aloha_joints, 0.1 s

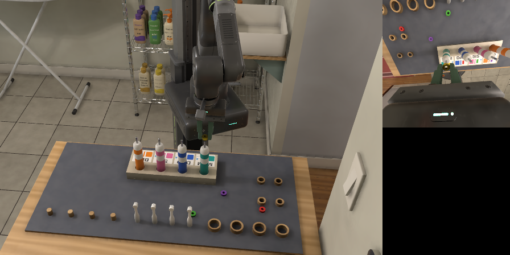R joints 13 18 100 0 62 12, 414 -153 200, 0 0 -100, -43 -90 0, 18. Torso joints 504. Base. Camera 1273 -495 1026, -72 25 -65, 33 94 0
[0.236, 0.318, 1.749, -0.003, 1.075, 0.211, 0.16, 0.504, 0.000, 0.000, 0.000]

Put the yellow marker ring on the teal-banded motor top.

[0.233, 0.329, 1.766, -0.003, 1.046, 0.213, 0.00, 0.504, 0.000, 0.000, 0.000]
